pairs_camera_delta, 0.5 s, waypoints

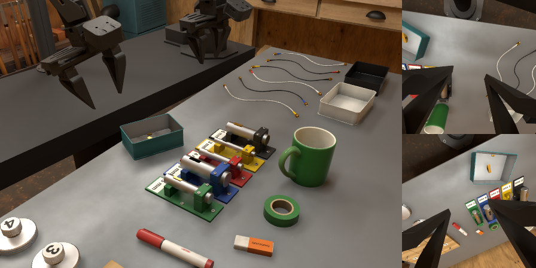R -178 -72 687, 28 83 48, 66 -53 53, 60. L 21 -188 887, 6 85 53, 68 -42 60, 50. Camera 476, 1 -84 -54

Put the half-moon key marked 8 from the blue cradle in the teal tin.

done
